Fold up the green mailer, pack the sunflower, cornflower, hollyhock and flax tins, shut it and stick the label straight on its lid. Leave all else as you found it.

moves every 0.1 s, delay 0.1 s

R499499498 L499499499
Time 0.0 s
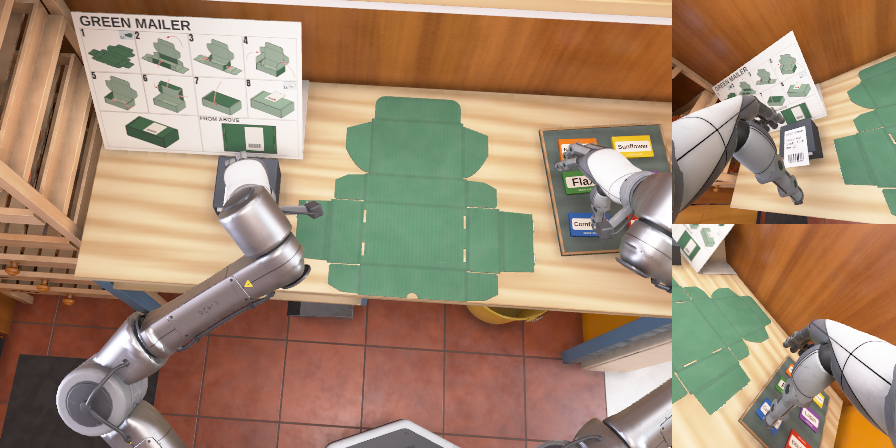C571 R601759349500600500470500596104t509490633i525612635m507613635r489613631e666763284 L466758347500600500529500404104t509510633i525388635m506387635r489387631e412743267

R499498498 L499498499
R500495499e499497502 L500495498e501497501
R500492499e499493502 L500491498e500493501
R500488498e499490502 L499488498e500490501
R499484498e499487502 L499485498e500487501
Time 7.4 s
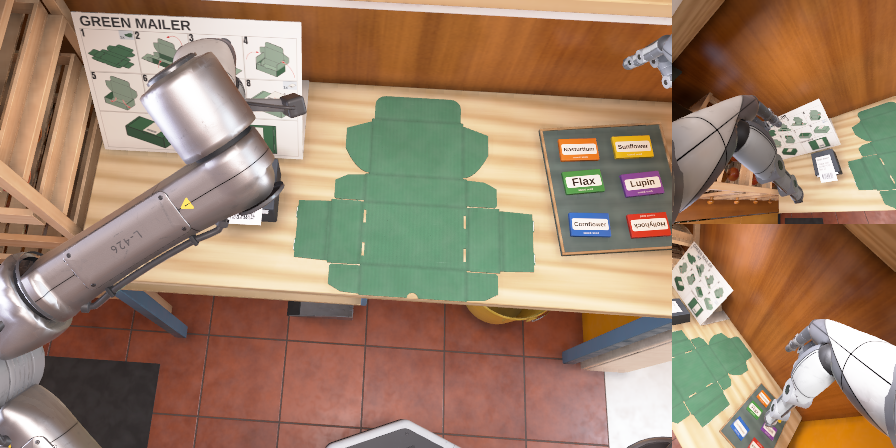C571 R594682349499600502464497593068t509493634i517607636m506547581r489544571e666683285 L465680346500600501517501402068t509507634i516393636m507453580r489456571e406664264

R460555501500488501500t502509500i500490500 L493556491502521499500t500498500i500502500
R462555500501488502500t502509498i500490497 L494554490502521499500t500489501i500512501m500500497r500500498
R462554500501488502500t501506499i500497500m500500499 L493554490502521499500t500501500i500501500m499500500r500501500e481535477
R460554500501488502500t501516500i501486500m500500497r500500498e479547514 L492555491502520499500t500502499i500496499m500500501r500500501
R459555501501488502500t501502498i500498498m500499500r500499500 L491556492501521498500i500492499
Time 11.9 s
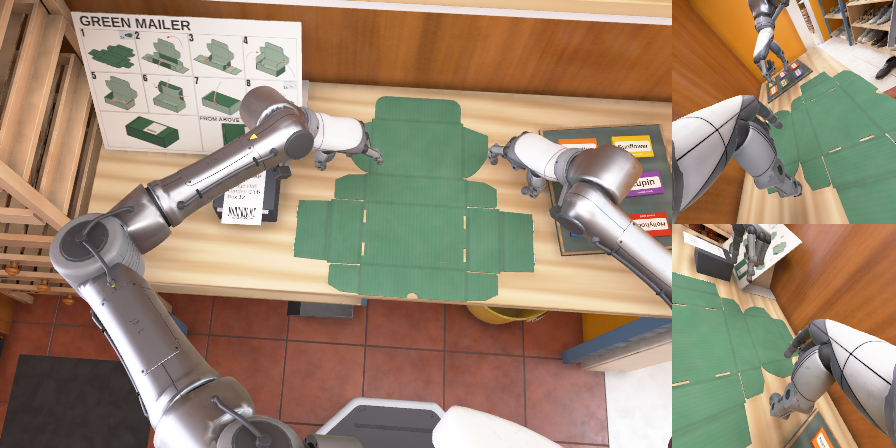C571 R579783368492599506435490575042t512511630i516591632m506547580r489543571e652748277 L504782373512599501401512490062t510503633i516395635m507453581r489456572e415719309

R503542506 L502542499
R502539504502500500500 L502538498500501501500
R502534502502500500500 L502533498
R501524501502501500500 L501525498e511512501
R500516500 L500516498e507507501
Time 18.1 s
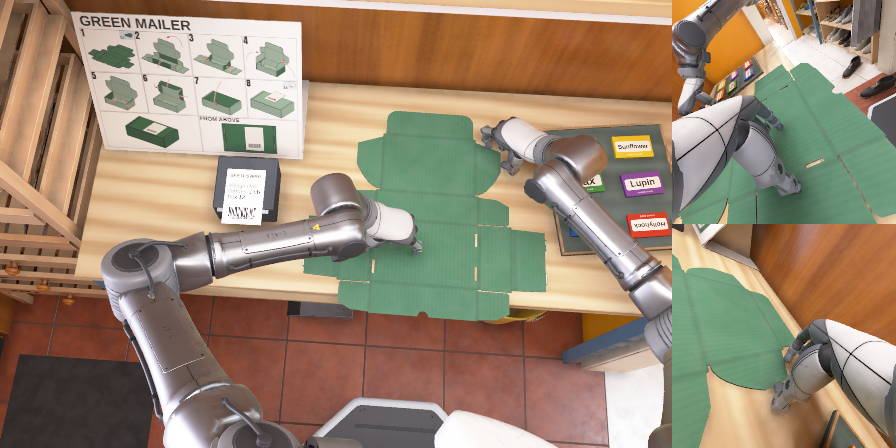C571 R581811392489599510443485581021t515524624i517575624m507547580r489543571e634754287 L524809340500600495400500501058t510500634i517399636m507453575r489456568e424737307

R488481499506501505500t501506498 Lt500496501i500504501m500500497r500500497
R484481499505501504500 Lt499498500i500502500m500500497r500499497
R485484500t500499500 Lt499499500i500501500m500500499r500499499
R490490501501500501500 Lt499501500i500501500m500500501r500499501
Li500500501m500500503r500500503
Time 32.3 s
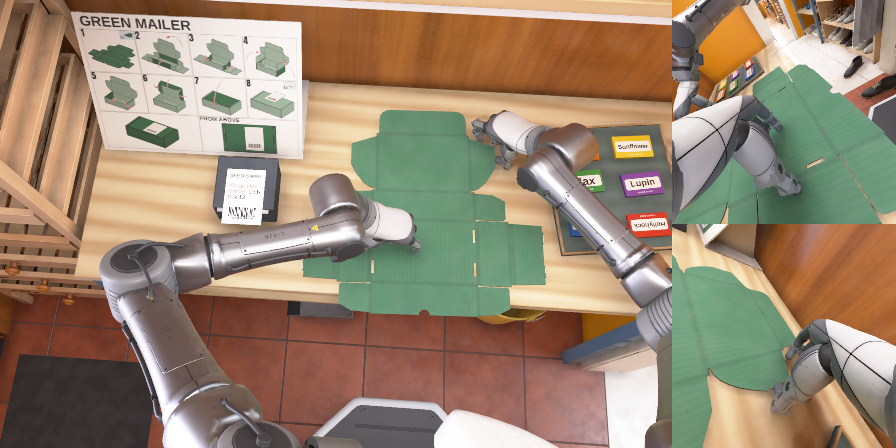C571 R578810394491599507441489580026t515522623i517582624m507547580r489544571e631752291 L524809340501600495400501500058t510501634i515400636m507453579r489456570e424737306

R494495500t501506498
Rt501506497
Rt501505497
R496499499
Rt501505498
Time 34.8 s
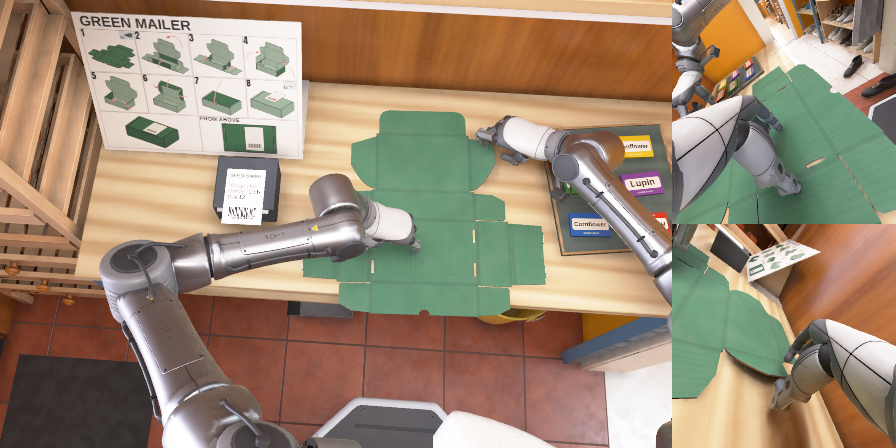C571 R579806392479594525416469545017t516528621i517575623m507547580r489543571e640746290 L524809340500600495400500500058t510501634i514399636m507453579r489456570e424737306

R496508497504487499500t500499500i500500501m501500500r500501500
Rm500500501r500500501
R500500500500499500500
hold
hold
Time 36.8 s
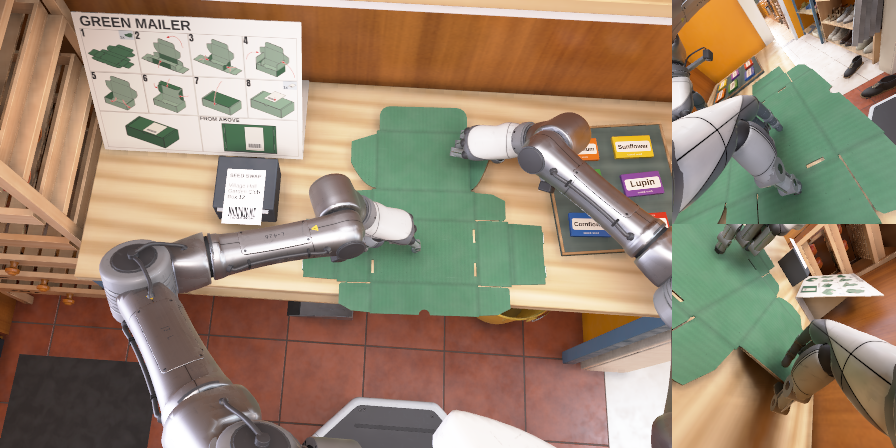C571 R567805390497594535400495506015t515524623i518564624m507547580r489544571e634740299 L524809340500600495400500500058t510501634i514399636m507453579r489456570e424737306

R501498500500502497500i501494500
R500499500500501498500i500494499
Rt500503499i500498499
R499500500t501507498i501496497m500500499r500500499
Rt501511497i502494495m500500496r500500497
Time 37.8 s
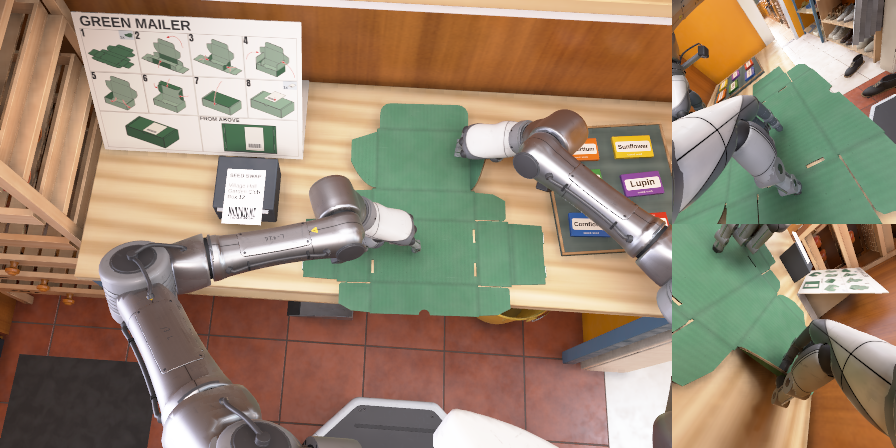C571 R568801389502594535400499508000t517533621i521550619m507547575r489544567e636739299 L524809340501600498400501500058t510501634i514399636m507453579r489456570e423737305

R499469476501500500500t501510498i502492496m500500497r500501497 L499513495509501502500
R499472474502500500500t501511497i502491495m500500497r500501497 L498513495510500502500
R500474471502500500500t501511497i502490495m500500497r500501497 L498513495510500502500
R500478468503500500500t500511497i502490494m500501497r500501498 L498514495509500502500
R499481466504499500500t500511496 L498514496509500502500
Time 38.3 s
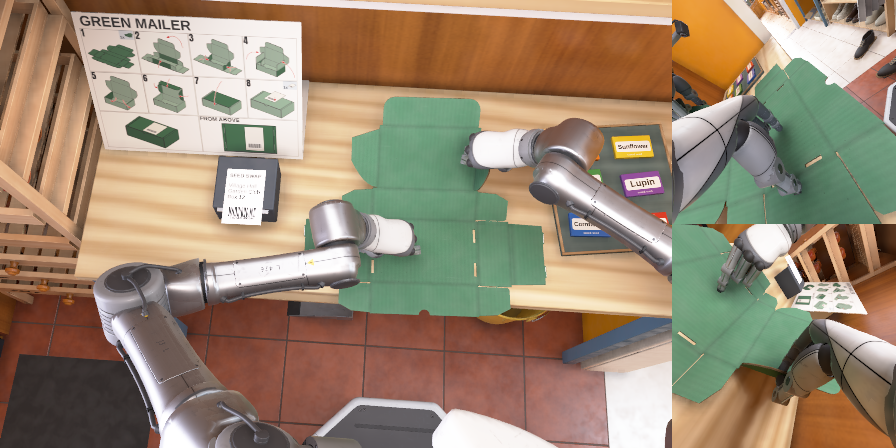C571 R567785377502593538400498508000t517534622i521550621m507547570r489545562e648736292 L524809339501598517400501501058t510501634i514399636m507453579r489456570e420743298

R499487463506499500500t500511496i502490493m500501498r500502499 L498514496509500502500m500500499
R499492462508500499500t500511496m500501499 L498514496509499502500
R499498460509500499500t500511496 L498514496509499501500
R499502460509500500500t500511496 L498514496509499501500
R499506460510500500500t500511496 L498513496509499501500t500499500i503498500
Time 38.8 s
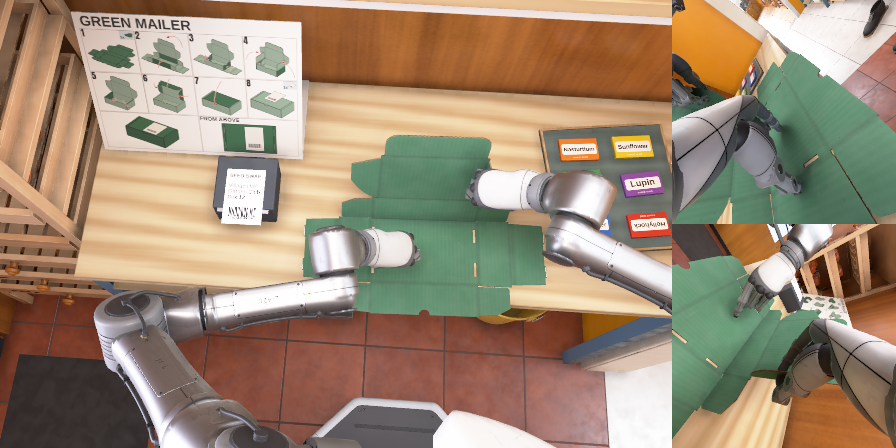C571 R566779355502586551400498507000t517534622i521549621m507549567r489547560e658744273 L524809339502593538400501502059t510501634i513399636m507453578r489456570e419752288

R499510461511500499500t500511496 L498513497508499501500
R498515461512500499500t500512496 L498513498505499501500r500500499
R498516467510500500500t501512496
R500504494501500500500t501513495
R500490524491500500500t500513495 Lt499500500i503497500
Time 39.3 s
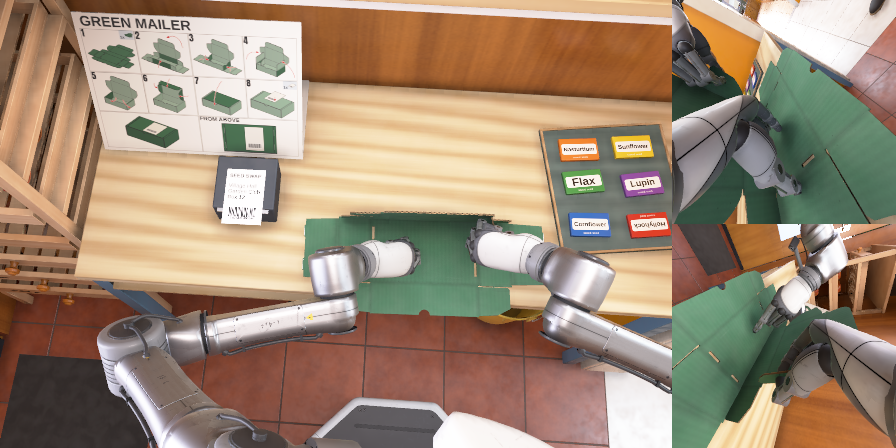C571 R565783338503575566400498507000t517533623i521548620m507550567r489547560e658755254 L524810338502587549400502502059t510501634i513399636m507453578r489456569e419756282

R500486541487500500500t500513495 Lr500500501
R501489544487501500500t500513495
R502494541488501501500t500513495i501494496
R502499537490500501500t500513495 Lm500500501
R502502534492500500500t500513495
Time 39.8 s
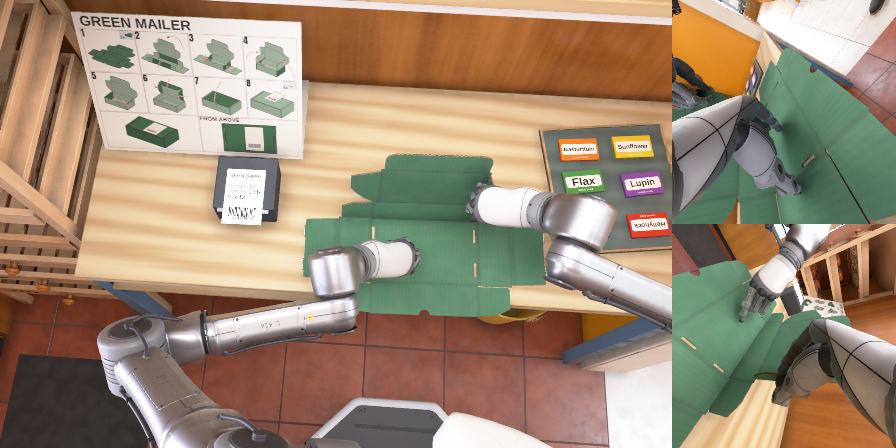C571 R566779355502586551400498508000t517533623i521548620m507549567r489547560e658741276 L524810338502587548400502502059t510501634i513399636m507453578r489456570e419756282

R501504531494500500500t500513496e487490524
R501502519496500500500t500513496
R500500506t500513496
Rt500513496
Rt500513495i501492495
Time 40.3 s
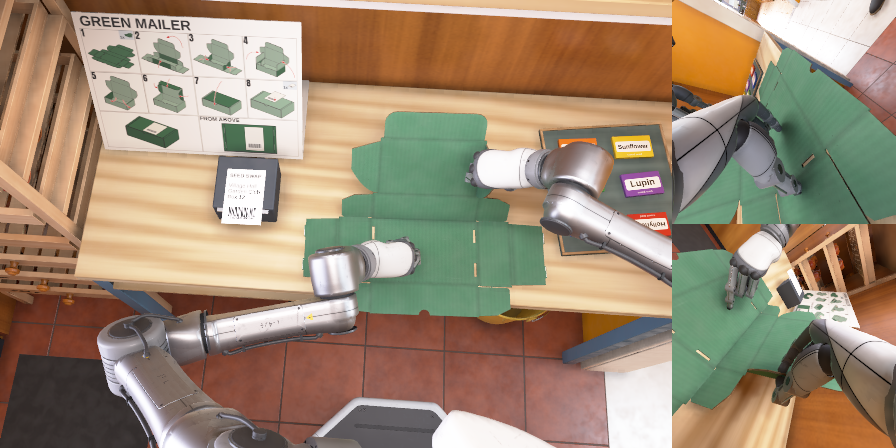C571 R566780367502591542400499507000t517533623i521548620m507549568r489547560e654735287 L524810338502587548400501502059t510501634i513399636m507453579r489456570e419756282

Rt500513495
Rt500510497i501494497
Rt500503499i500498499
Rt500499500i500501500
hold
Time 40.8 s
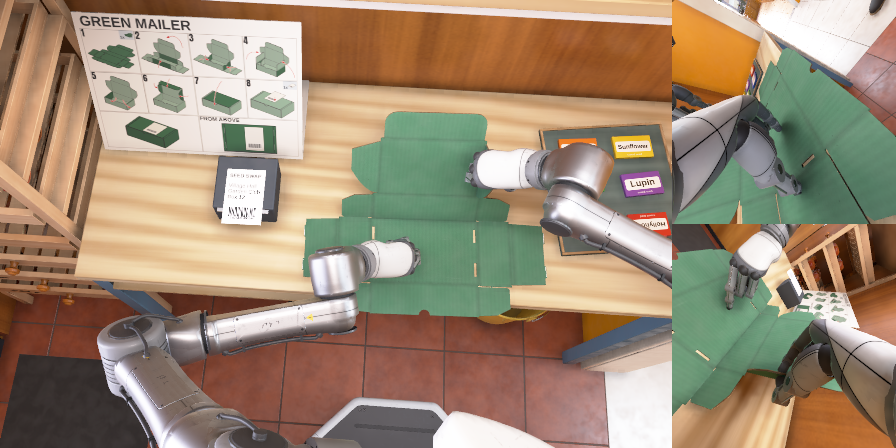C571 R566780367502591542400499507000t517532623i521549621m507549567r489547560e654736287 L524810338502587548400501502059t510501634i513399636m507453579r489456570e419756282

R500500500t500499500
Ri500502501
Rt500498499i500503501
Rt499495499i498509502m500499504r500499503
Rt499491499i498516502m500498507r500497506
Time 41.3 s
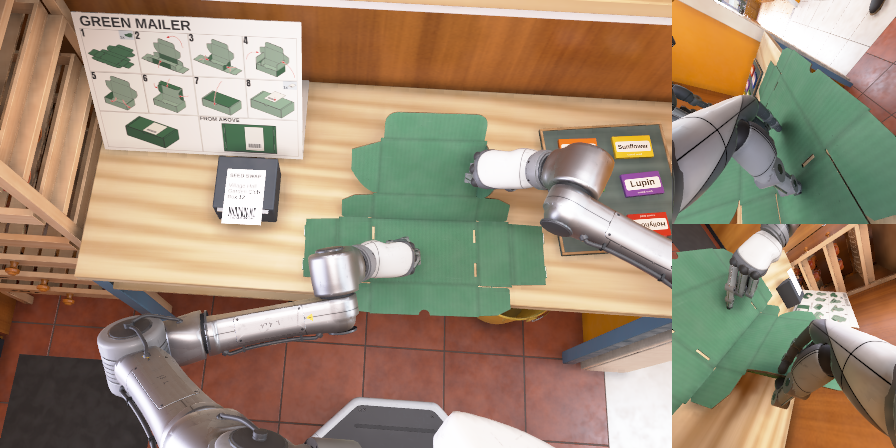C571 R567780367502591542400499507004t516529623i521551621m507549567r489547560e654736287 L524810338502587548400501502059t510501634i513399636m507453579r489456570e419756282

Rt498488499i497520502m500498508r500497507
Rt498489499i497516501m500498505r500498507
Rt499492499m500500506
Ri499504500r500500503
hold
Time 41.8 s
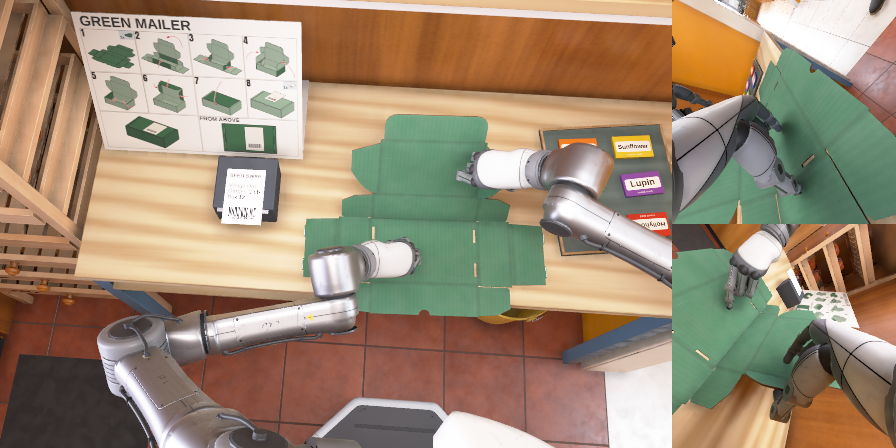C571 R566780367502591542400499507029t514514622i517573623m507546577r489543569e654736287 L524810338502587548400501502059t510501634i513399636m507453579r489456570e419756282

Rt500501500r500500501
Rt500502501e506483506
Rt500503501e510466513
Rt501504501e510459515
Rt501505500e507459515
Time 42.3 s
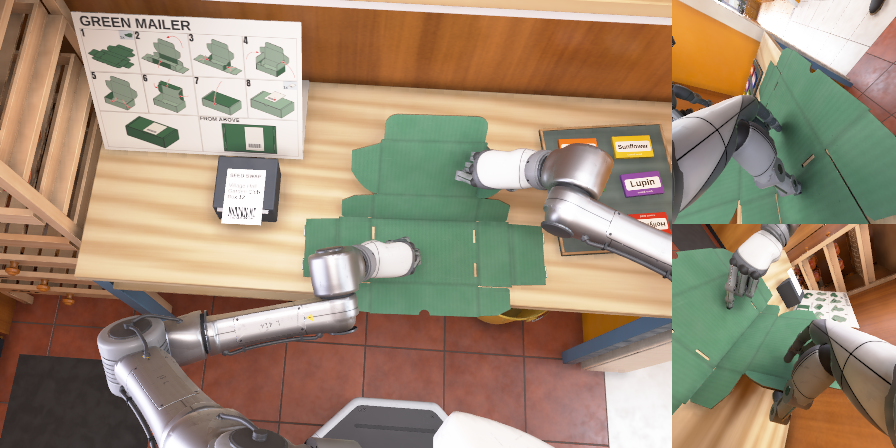C571 R566780367502591542400499507031t514514622i517575623m507547580r489543571e656729289 L524810338502587548400502502059t510501634i513399636m507453579r489456570e419756282

R500500500500500501500t501505500e504459515
Re500461515
Rt501503500e498463514
Re495466514
R500497496t500502500e498473508
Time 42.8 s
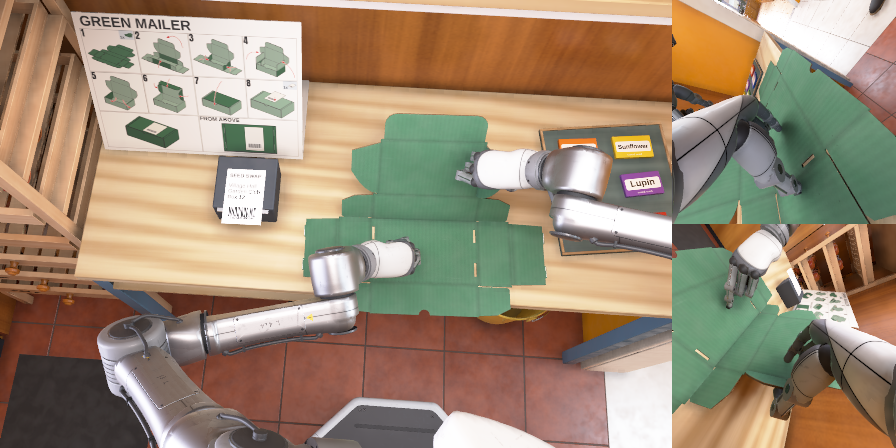C571 R566780367502590543400498508026t514518623i517575623m507547580r489543571e658708296 L524810338502587548400502502059t510501634i513399636m507453579r489456570e419756282

R499492486t500502500e504486499
R500488478499501501500
R502488473498501501500
R507491468496503504500
R515496459492506509500
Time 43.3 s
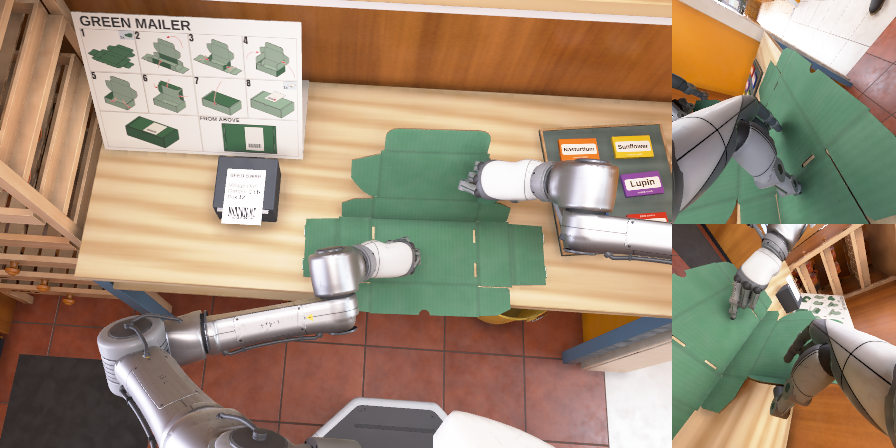C571 R567776359501591542400497509025t515519623i517575623m507547580r489543571e661701294 L524810338502587548400501502059t510501634i513399636m507453579r489456570e419757282

R519501454490510512500 L498511500496499501500
R516507456492515513500t500500499 L498511501492499501500
R511511460494520513500 L498511502489498501500
R506513464496523512500t500501500 L498511502488498502500
R503514466497525511500t500502500 L497511502488499502500
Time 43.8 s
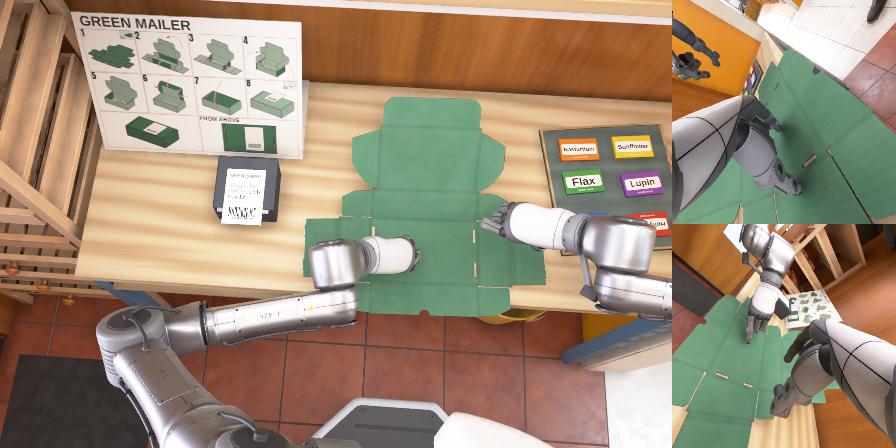C571 R573777336490595530407480532024t515520622i517575623m507547580r489543571e675714270 L524809338502591541400502501059t510502634i513399636m507453579r489456570e419753287

R503515467497526511500 L497511502488499502500
R501516468498526511500t500503500 L497511502488499502500
R496517470499527510500 L497511502488499502500
R488520474501527508500t501503500 L498512502488499502500
R477525480503528506500t501503500 L498512502488500502500
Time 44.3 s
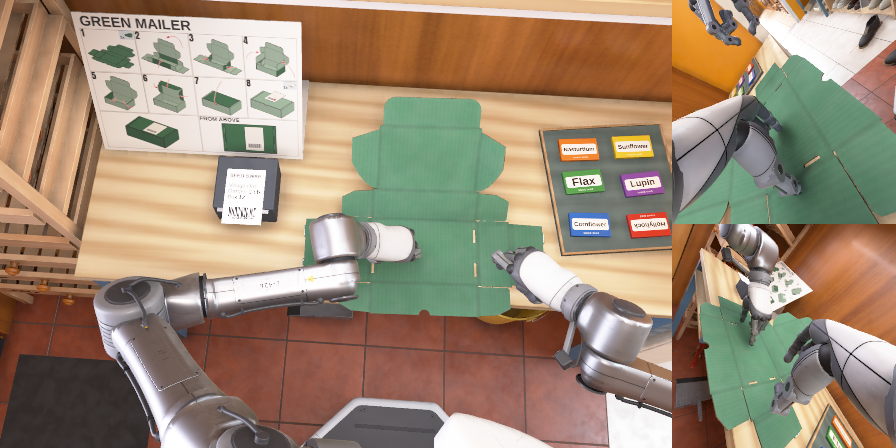C571 R574784319484594532438466571022t515523622i517575623m507547580r489543571e670747237 L524809339501597523400501501059t510502634i513399636m507453579r489456570e419745296

R469528485503529504500e416571443 L497512502488500502500
R464529487503529503500e406558446 L497512502488500502500
R462530487504528503500t500501500e401543446 L498512502488500502500
R461530486504528503500e402528450 L498512501488500503500
R467524489503523503500e421515465 L498513501491501503500
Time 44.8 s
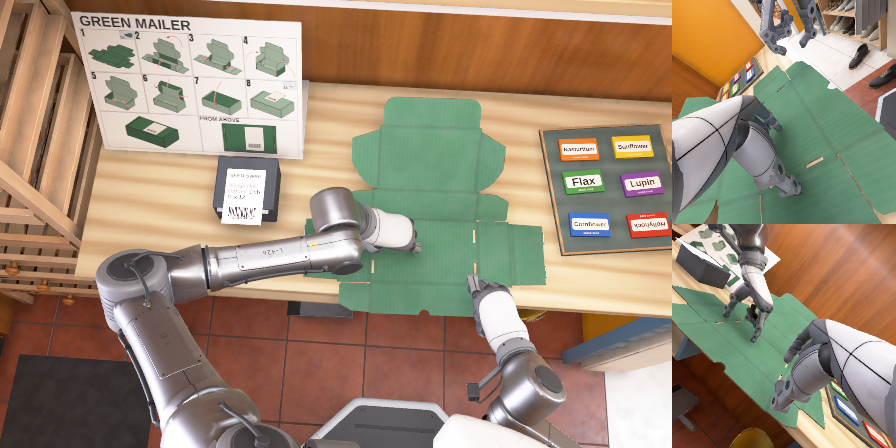C571 R559798311495590542484457589019t516526622i517575623m507547580r489543571e627780207 L524809340501600503400501500060t510502634i513399636m507453579r489456570e422738304

R482513494502512501500 L498513499495501502500
hold
hold
L499513498
hold
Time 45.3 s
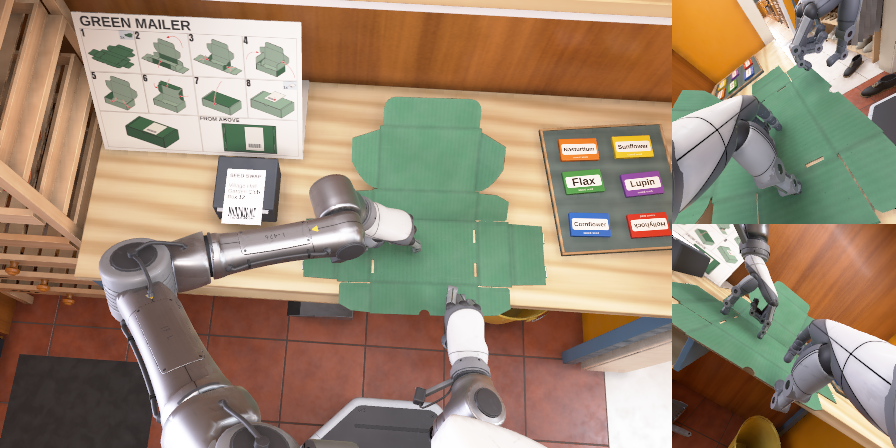C571 R550804308502589545504454589018t516526622i517575623m507547580r489543571e606783198 L524809340500600496400500500059t510501634i514398636m507453579r489456570e424736307

R500501501
R500508501501500500500
R500517501503500500500
R501522502504500500500
R501521503503500500500
R501514507
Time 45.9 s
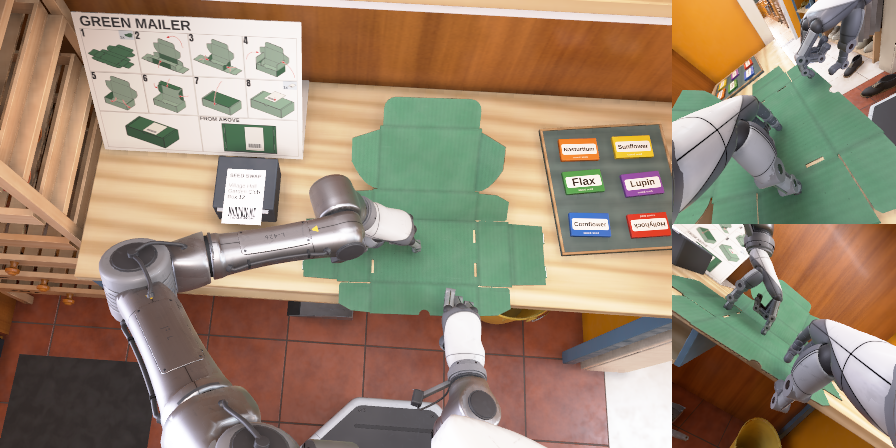C571 R550810309503587549504451587018t516526622i517575623m507547580r489543571e607783197 L524809340500600496400500500059t510501634i514398636m507453579r489456570e424736307

R501505512501500501500
R501500516
R501499516499500500500e499504515
R502491512493501500500e495504515
R502482508486501500500e494505521
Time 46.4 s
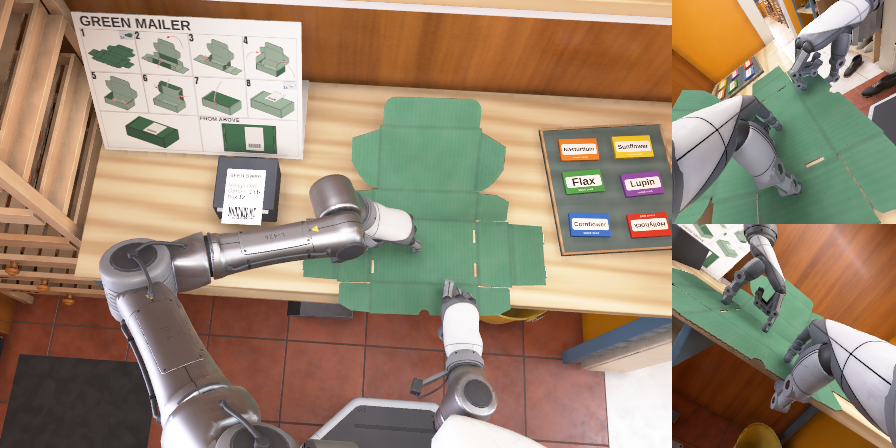C571 R550814315502587550504450587018t516526622i517575623m507547580r489543571e606784203 L524809340500600496400500500059t510501634i514398636m507453579r489456570e424736307

R501481507482500501500e497505532
R500482509481499501500e500505543
R500480516483499500500t501504499e501504552
R500478523487500499500t501506499e501501558
R501481529491500500500e504497558
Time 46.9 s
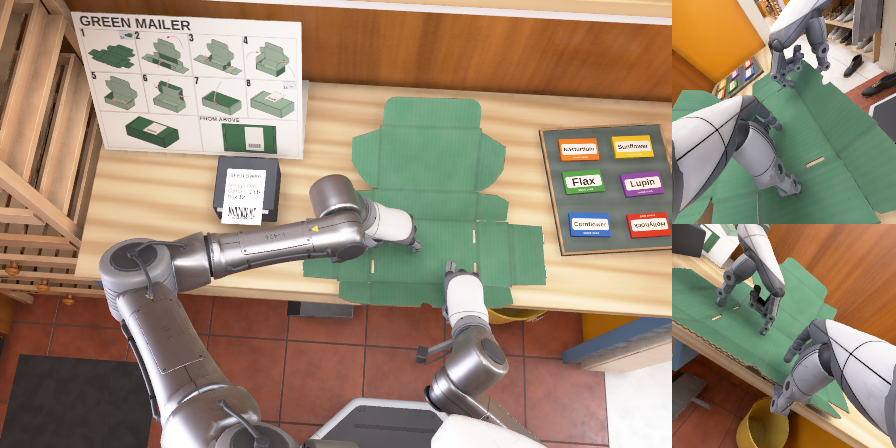C571 R551806319500597523505477597023t515522623i517575623m507547580r489543571e606787221 L524809340500600496400500500059t510501634i514398636m507453579r489456570e424736307

R501488533494500500500t502508498e502496549
R502497533t502509498
R502504531t502510498
R501504520t502510498
Rt502511498
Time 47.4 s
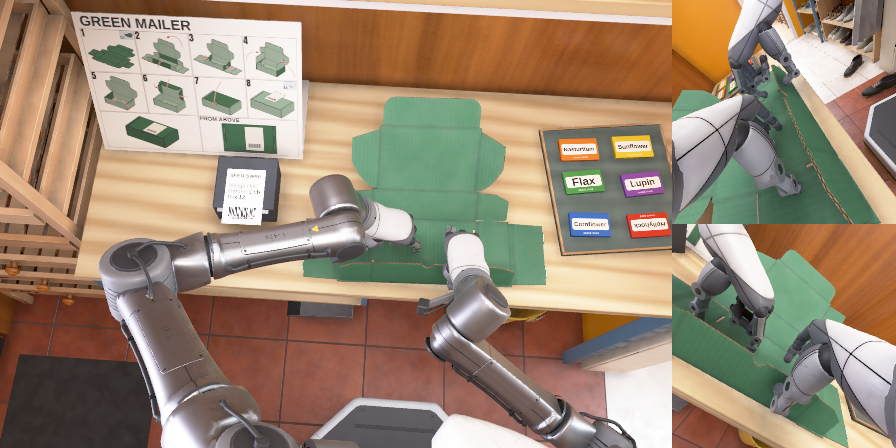C571 R551802334501599514504486599022t515523623i517575623m507547580r489543571e607785242 L524809340500600496400500500059t510501634i514398636m507453579r489456570e424736307

hold
R502501501
hold
Rt501504499
Rt501503499
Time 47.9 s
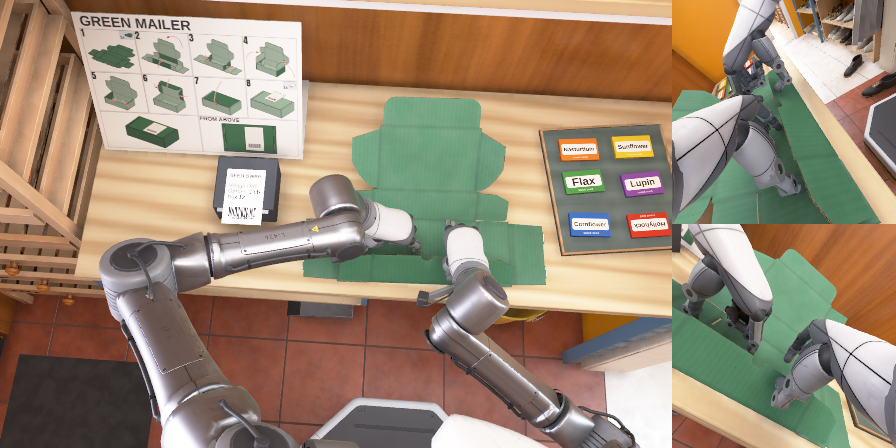C571 R551802336501599514505486599015t516530621i517575623m507547580r489543571e607785243 L524809340500600496400500500059t510501634i514398636m507453579r489456570e424736307

R501498493t500502500
R501494483
R500495477t500500501
R500499477t500498501e503502484
R501501486
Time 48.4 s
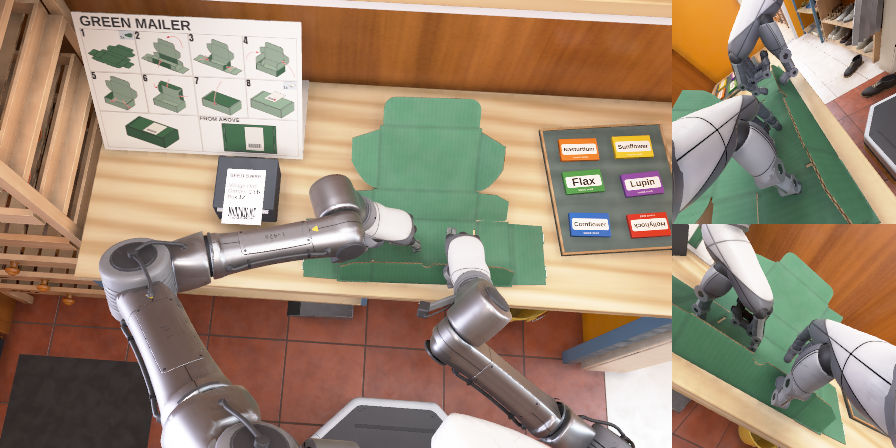C571 R551800330501599514505486599014t517531621i517575623m507547580r489543571e607786239 L524809340500600496400500500059t510501634i514398636m507453579r489456570e424736307

R501501495t500498501
Rt500498500
Rt500498500
Rt500498500
hold
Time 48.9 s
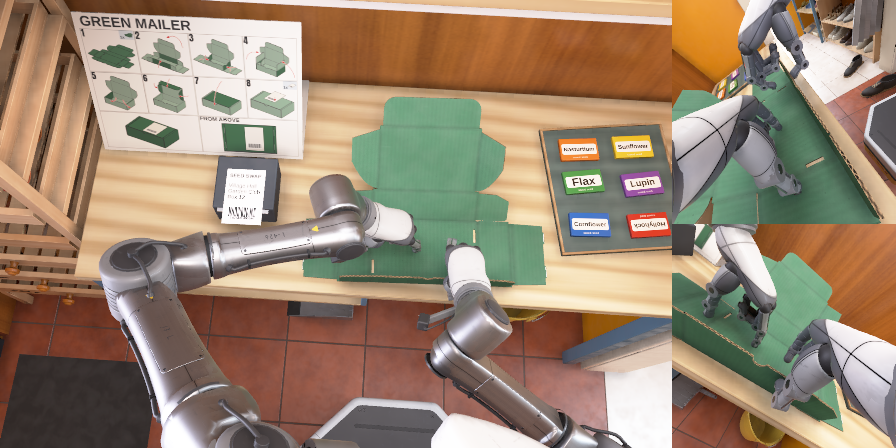C571 R551800326501599514505486599018t516527622i517575623m507547580r489543571e607786236 L524809340500600496400500500059t510501634i514398636m507453579r489456570e424736307

hold
R501501501
hold
hold
R501500500t500501500
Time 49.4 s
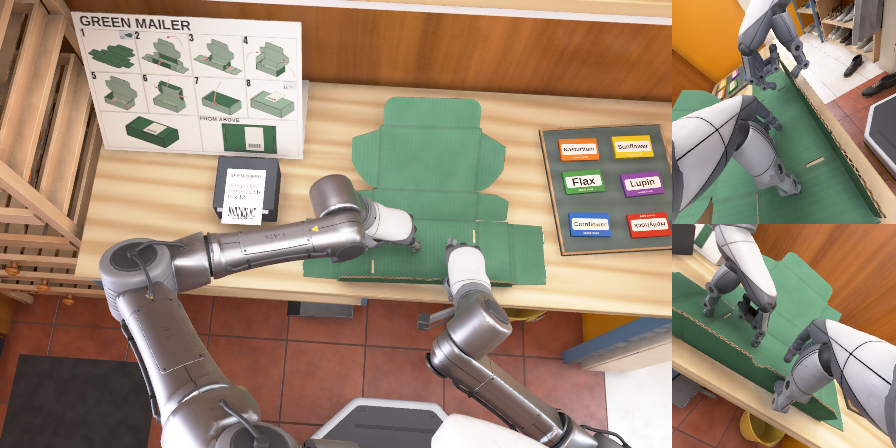C571 R551800326501599514505486599019t516525622i517575623m507547580r489543571e607786236 L524809340500600496400500500059t510501634i514398636m507453579r489456570e424736307

hold
R502496498500498500500t500502500
R505487493500492500500
R508480493500487500500
R512479500500484501500
R518483510500480501500
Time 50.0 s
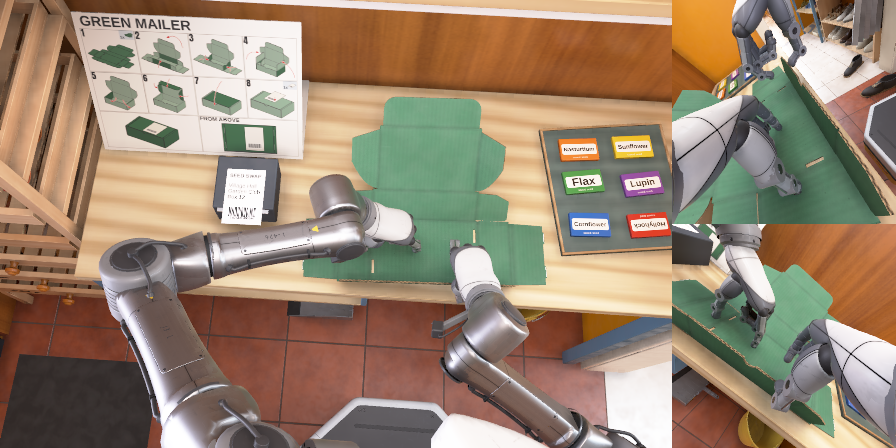C571 R553794324499599515491485599018t516527622i517575623m507547580r489543571e613785237 L524809340500600496400500500059t510501634i514398636m507453579r489456570e424736307

R528491519501477501500t500499500e560476519
R535496525502475502500
R539499528502474504500
R540500528502473504500
R540500528502473504500
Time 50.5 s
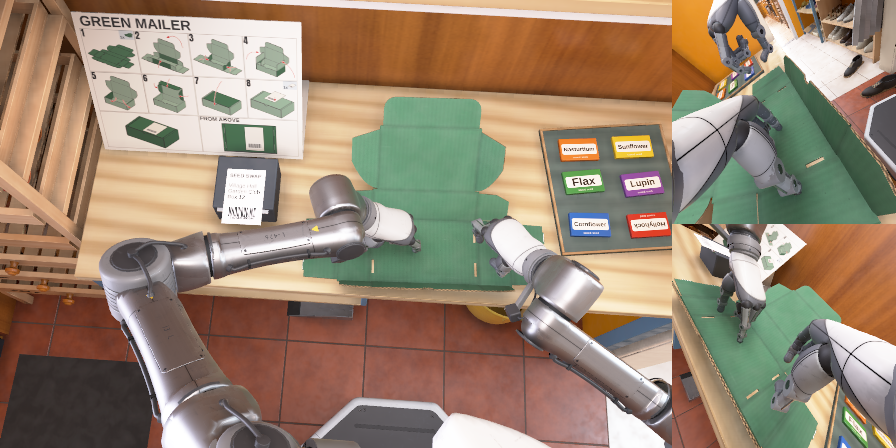C571 R569791335490598515450482585018t516526622i517575623m507547580r489543571e643771246 L524809340500600496400500500059t510501634i514398636m507453579r489456570e424736307

R540500529502474504500
R539500529502475504500
R539500528502476504500e531435534
R539500528502478503500e514455530
R537499528502478503500e500477527
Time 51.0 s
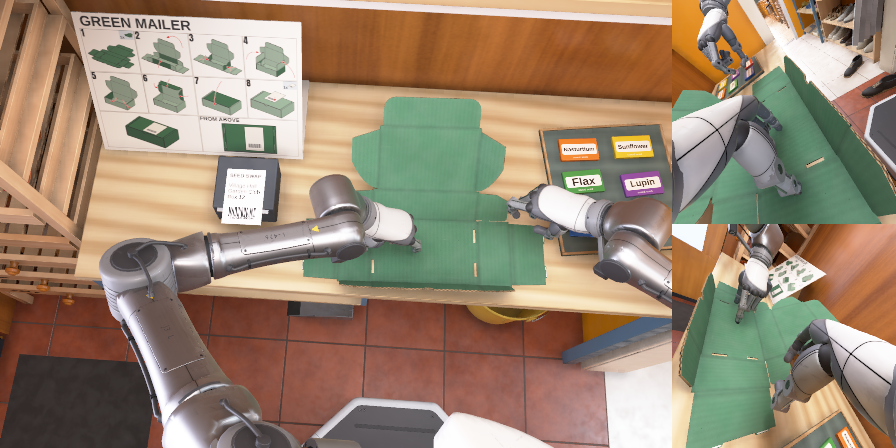C571 R589792349479597511418476552018t516526622i517575623m507547580r489543571e670737260 L524809340500600496400500500059t510501634i514398636m507453579r489456570e424736307

R537499528502476503500e488493530
R535499528502475503500
R522498518501483502500
R508499507499493501500
hold
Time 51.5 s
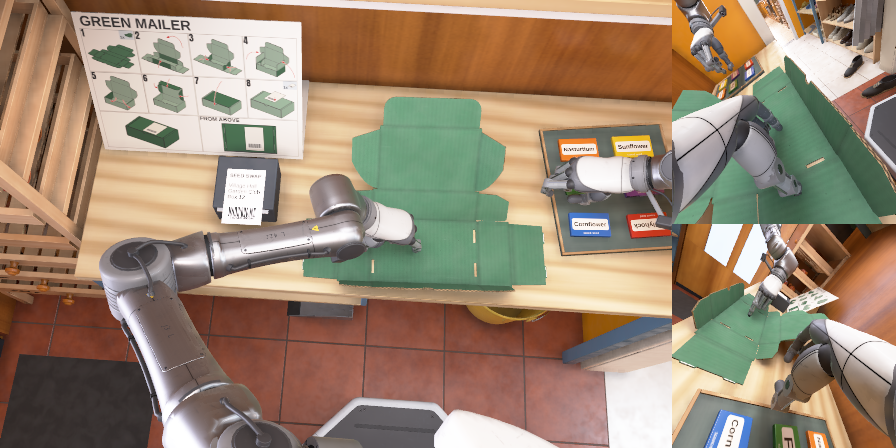C571 R605792361471595506406470518018t516526622i517575623m507547580r489543571e665732274 L524809340501600496400501500060t510502634i514399636m507453579r489456570e424736307

hold
R499500500
hold
R498500500
hold
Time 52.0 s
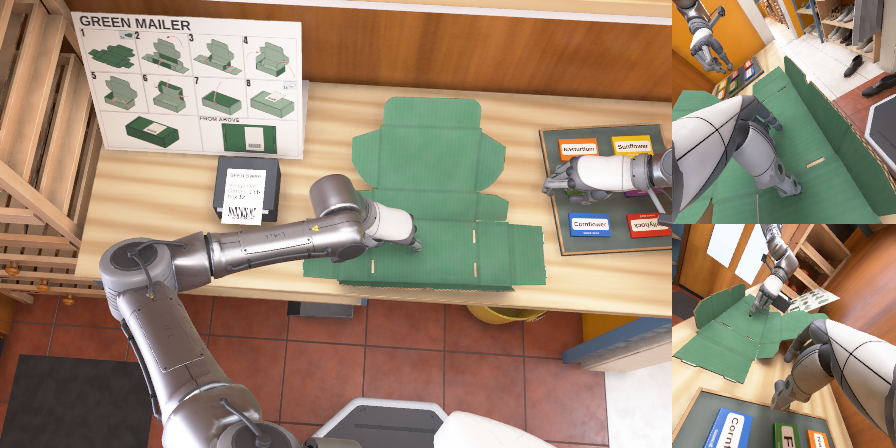C571 R605792361471596505406471518018t516526622i517575623m507547580r489543571e665732275 L524809340501600496400501500060t510502634i514398636m507453579r489456570e424736307

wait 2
Rt500502500i500503501m500500501
Rt502515503i500517505m499502516r500499505
Rt507544500i501545503m497526547r499506532
Rt512567486i504568486m497581550r495547557
R499499500t512562476i508558479m499614513r489602536
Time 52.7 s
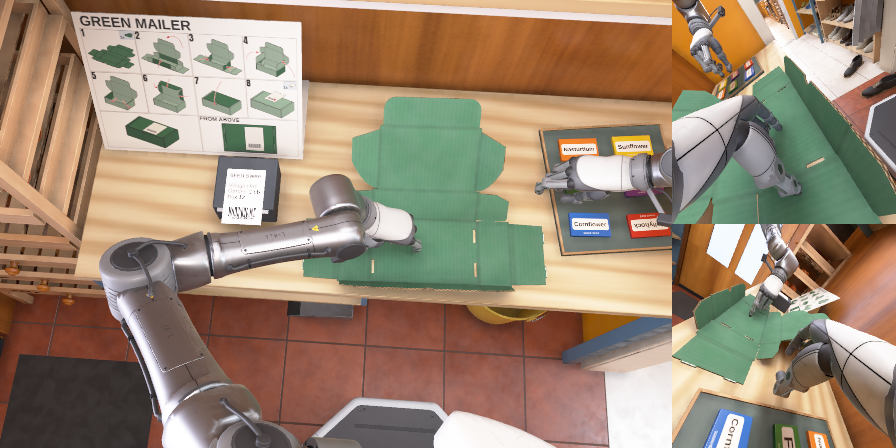C571 R604792361471596505406471518013t520552626i517606629m505557614r491544591e665732275 L524809340501600496400501500060t510502634i514398636m507453579r489456570e424736307

Rt508539478i509530483m501592483r489600506
Rt503512491i508510491r499568477
Rt501504496i505503497m500505496r502515491
Rt499497502i503496505m500474518r503494504
Rt499494500i502482515m500420521r505446521
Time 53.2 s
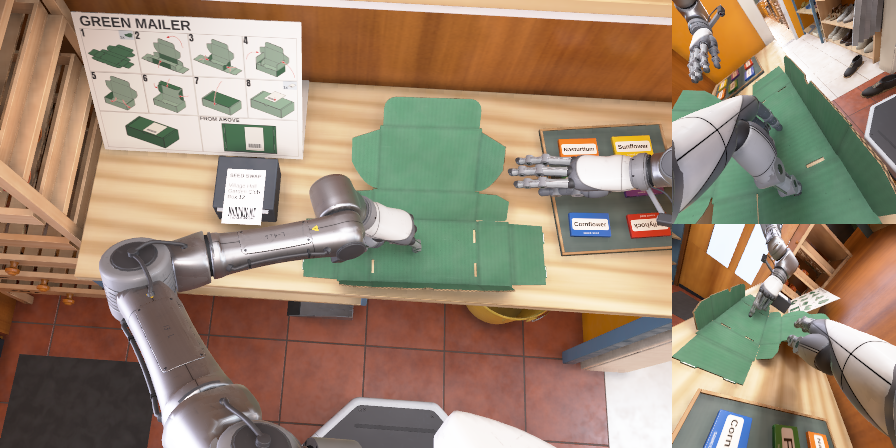C571 R604791361471596505406471518039t530601605i529652608m505661614r480650612e665732275 L524809340501600496400501500060t510502634i514398636m507453579r489456570e424736307

Rt498488499i503476519m501388480r508401493
Rt498487497i502476515m501412440r508404452
Rt498488501i501484509m501459441r500446437
Rt499494499i500490505r500486459
Rt500498498m500500494r502500484
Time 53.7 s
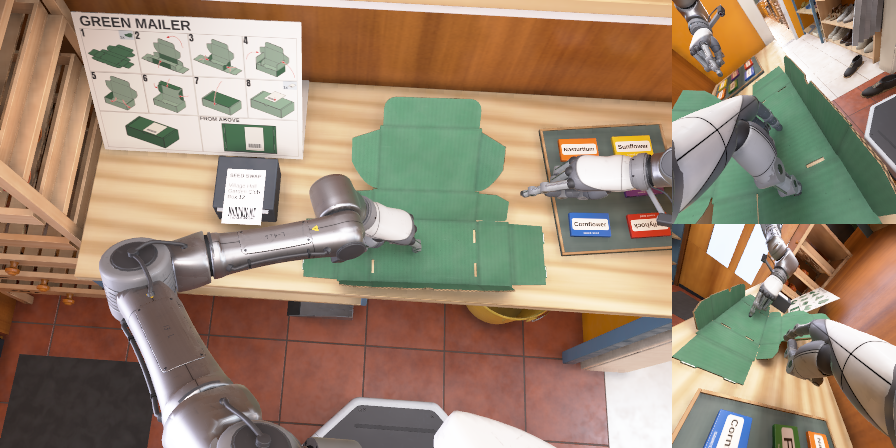C571 R604791361471596505406471518000t527587603i531622630m506543577r488540573e665732275 L524809340501600496400501500060t510502634i514398636m507453579r489456570e424736307

Rt500499499m500500497r500500494
R498506504t500500499r500501495
R496518513501501501500t500499501
R494528517501503501500m500500497
R492531514500503500500
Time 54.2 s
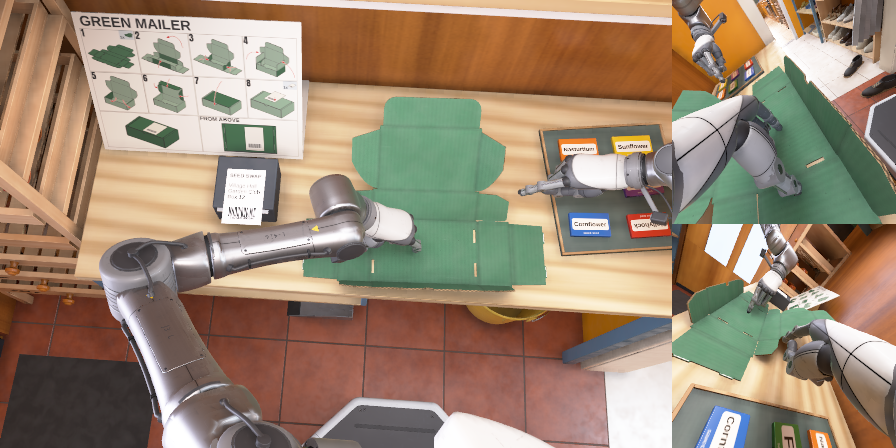C571 R603796364470595506407469519000t527586601i531619631m505543575r489541563e662734277 L524809340500600496400500500060t510502634i514398636m507453579r489456570e424736307

R491530508500502499500
R490529502500502499500m501500497
R490525494500503498500e496509497
R493518483500505496500
R495506475501507495500m500500497
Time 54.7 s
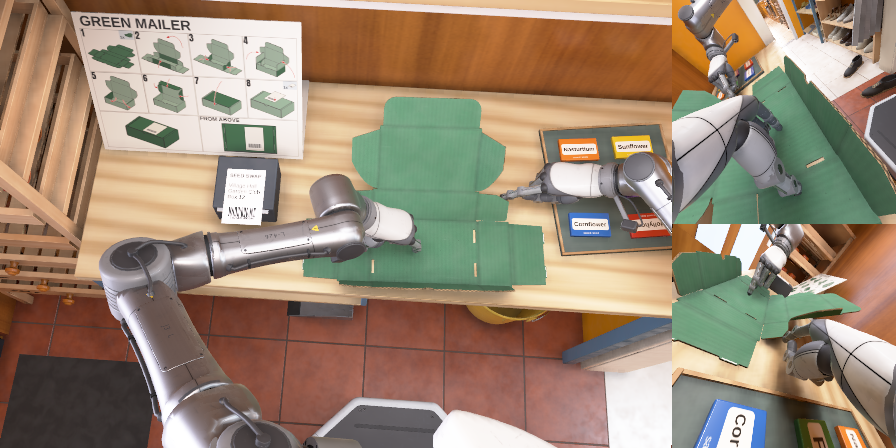C571 R599812366472596507407471524000t527585602i531619631m506543572r489541563e654742280 L524809340500600496400500500060t510502634i514398636m507453579r489456570e424736307

R496494472502507496500i500501499
R493485474502506498500
R489481478503505498500
R484482481503505498500i501500500m500500498
R478485484503506498500i501500500
